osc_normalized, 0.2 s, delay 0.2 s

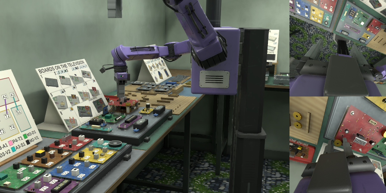R 476 -251 893, 0 0 -100, -37 93 0, 33. L 407 196 1287, 0 0 -100, 0 -100 0, 94. Base. Camera 133 1513 1275, 12 -97 -21, -99 -13 1

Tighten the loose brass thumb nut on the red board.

[0.000, 0.000, 0.000, 0.000, 0.002, 0.146, 0.29, 0.000, 0.000, 0.000, 0.000, 0.000, 0.000, -1.00, 0.000, 0.000, 0.000]
